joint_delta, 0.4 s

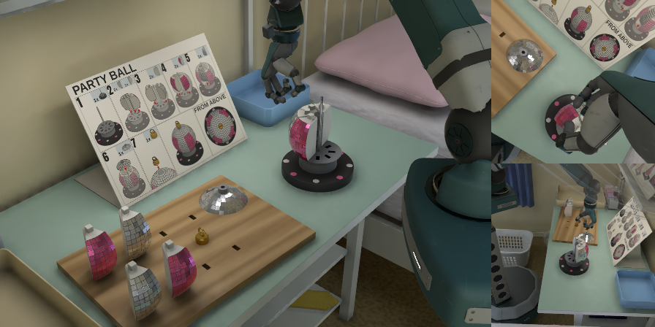R joints 60 43 83 55 -18, 321 -453 221, -46 43 -78, 58 -52 -62, 16, tips 17 25 106, 17 67 107, 6 44 74. Torso joints 691. Base. Camera 351 734 833, 5 -84 -55, -100 -5 -1

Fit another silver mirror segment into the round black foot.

R376511503510197501t500500501i500501501m500500501 B500500500
